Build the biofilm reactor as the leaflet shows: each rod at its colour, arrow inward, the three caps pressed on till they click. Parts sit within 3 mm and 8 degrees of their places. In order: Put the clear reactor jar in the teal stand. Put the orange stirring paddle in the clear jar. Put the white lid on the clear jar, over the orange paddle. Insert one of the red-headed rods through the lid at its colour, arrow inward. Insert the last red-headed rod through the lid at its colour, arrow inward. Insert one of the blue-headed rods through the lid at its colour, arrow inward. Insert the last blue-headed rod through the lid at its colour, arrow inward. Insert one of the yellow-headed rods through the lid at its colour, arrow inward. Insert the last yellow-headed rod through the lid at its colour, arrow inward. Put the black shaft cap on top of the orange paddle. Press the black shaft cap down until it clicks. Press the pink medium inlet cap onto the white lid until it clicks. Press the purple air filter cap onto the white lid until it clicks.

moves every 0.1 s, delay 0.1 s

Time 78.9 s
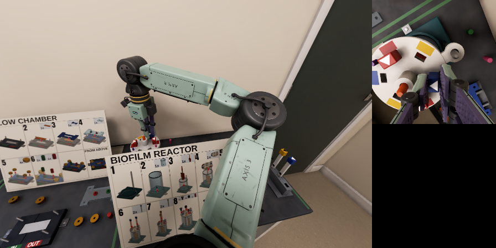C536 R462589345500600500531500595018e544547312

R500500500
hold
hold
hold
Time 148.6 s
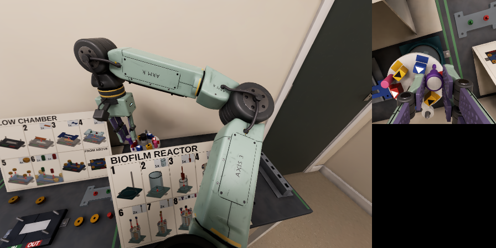C536 R451578328500600500400500508022e536543313

hold
hold
R500505500
R501511500499500500500
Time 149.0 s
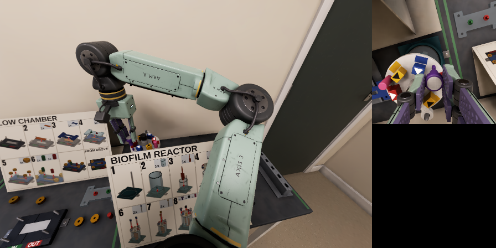C536 R451579328500600500400500508022e536543314

R501514500498500500500
R500513500
R500512500
R500511500
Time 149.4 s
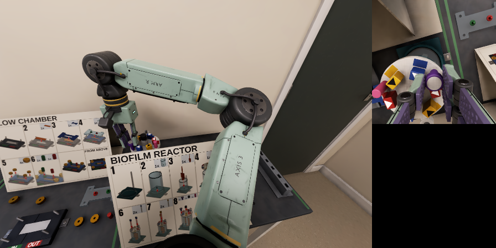C536 R451585328500600498400500508022e537546315

R500510500
R500510500
hold
R500510500
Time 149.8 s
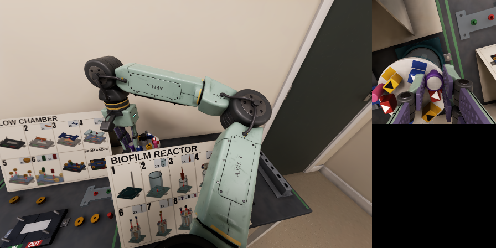C536 R451587329500600499400500508022e538547315

hold
hold
R500507501499500500500
R500505501
R500503500
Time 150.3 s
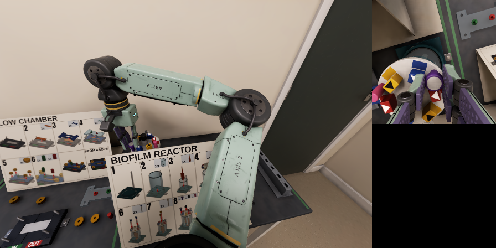C536 R451587328500600498400501508022e537547315

R500501500
hold
R500501500499500500510
R500501500499500500509
hold
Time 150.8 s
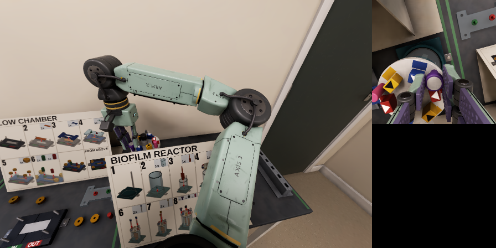C536 R451587328501600498400501508023e537547315

hold
R501500501
R501496501
R500489500
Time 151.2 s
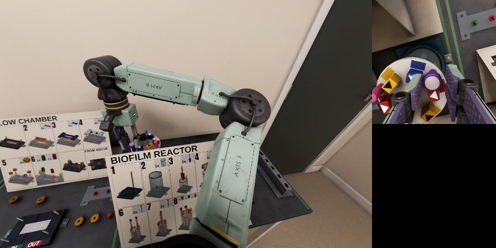C536 R451587328501600498400501508031e537547315

R501479500
R504470500501500500500
R509465501
R513463502501500500539
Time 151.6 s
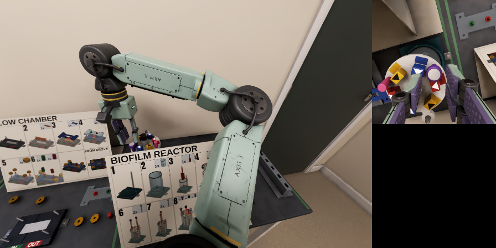C536 R452578328500600498400500508031e536544314

R515465502501500500500
R514469502
R511478502501500500500
R507486501
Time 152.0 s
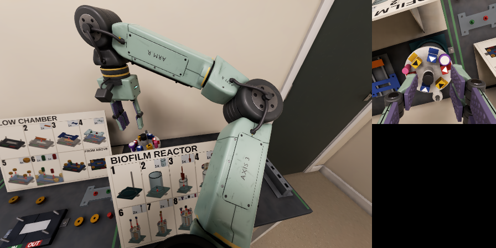C536 R458563329500600499400500508047e538539310

hold
hold
R500500501
hold
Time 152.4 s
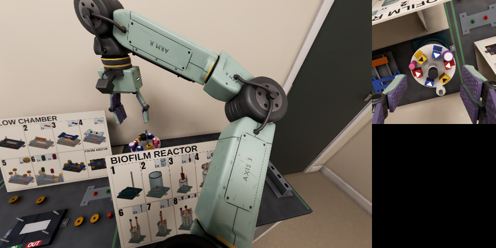C536 R459560329500600500400500508070e538538309

R500500500
R499502500500500500464
R497506500e500498499
R494512499e499500501
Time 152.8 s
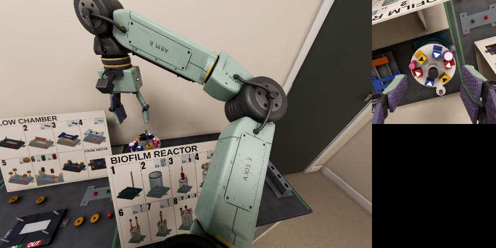C536 R459560330500600500400500508070e538538309

R489521498499500500500
R485531498
R484538498499500500500
R486539498499500500500
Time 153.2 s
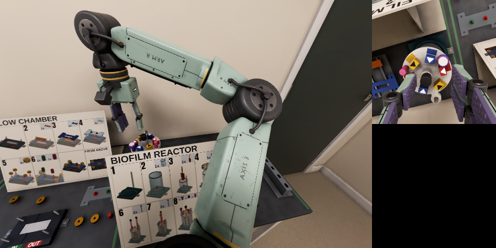C536 R455569329500600499400500508041e537540311

R492532498499500500500
R497525499
R500518500
R500512500
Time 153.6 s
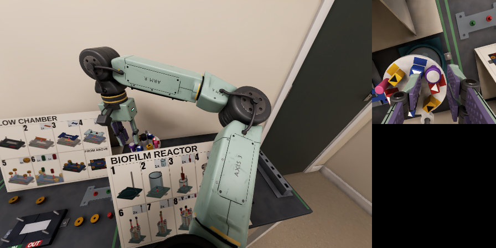C536 R451583328501600498400501508034e537546315

R500506500
hold
hold
R500500500500500500485
hold
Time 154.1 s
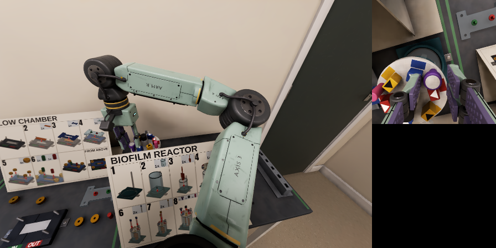C536 R451586328500600498400501508034e537547315

hold
hold
hold
hold
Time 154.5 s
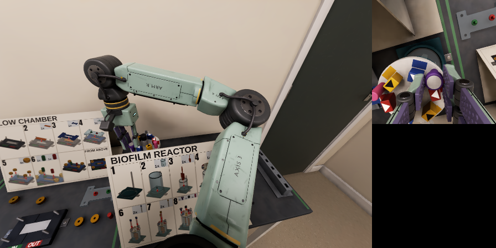C536 R451586328501600498400501508023e537547315

hold
R499500500500501500500
hold
R499500501500501500500
R499500501500501500500
hold
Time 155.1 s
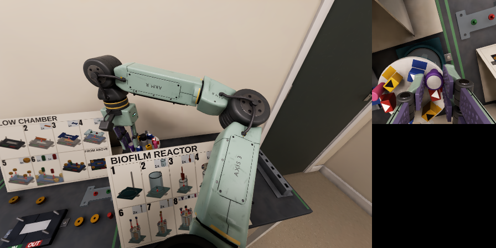C536 R451586328501600498400501509023e537547315

hold
R499500500500500500510
R499500500500500500508
hold
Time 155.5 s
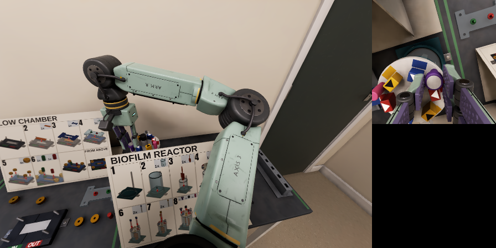C536 R450586328501600498401501510025e537547315

hold
R501499500
R501495500
R500489500
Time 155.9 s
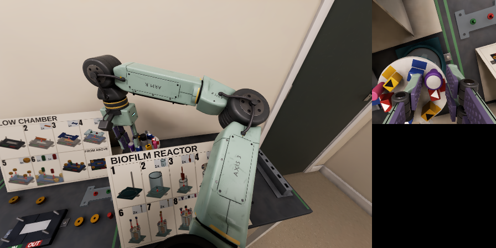C536 R451586328501600498401501510031e537547315

R501479500
R504471501e498486492
R509465501501500500500
R513463501501500500539
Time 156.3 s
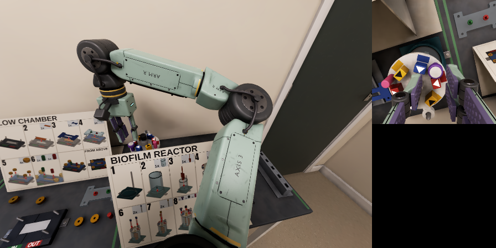C536 R452576329500600498401501510031e536543314

R515466501501500500500
R515470502501500500500
R511479501
R507487501
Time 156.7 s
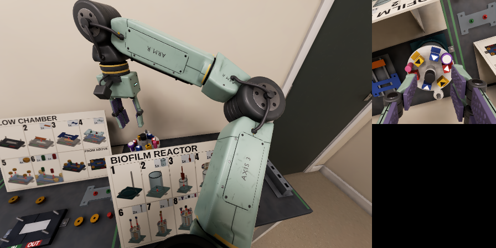C536 R458562329500600500401500510049e538538310

R503494500
R501498500
hold
hold
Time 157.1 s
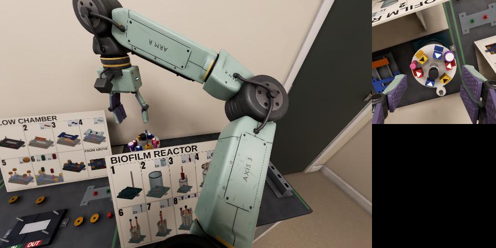C536 R459559329500600500401500510070e538537309

hold
hold
hold
hold
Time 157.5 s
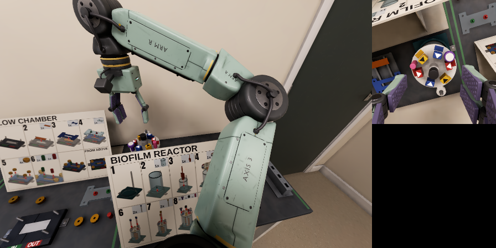C536 R459559329500600500401500510070e538537309

hold
hold
hold
hold
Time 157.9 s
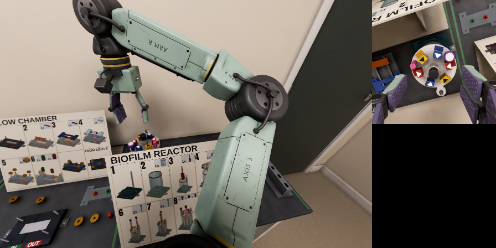C536 R459560329500600500401500510070e538537309

done
